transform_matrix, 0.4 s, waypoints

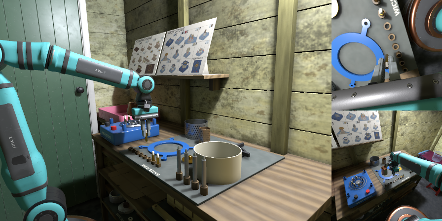R 488 -56 112, 0 0 -100, -98 18 0, 11. Camera 25 -885 391, 56 81 -18, 82 -58 -4
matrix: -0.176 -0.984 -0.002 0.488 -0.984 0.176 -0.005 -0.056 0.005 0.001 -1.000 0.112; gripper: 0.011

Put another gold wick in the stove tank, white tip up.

matrix: -0.175 -0.985 -0.001 0.562 -0.985 0.175 0.002 0.105 -0.002 0.001 -1.000 0.143; gripper: 0.008
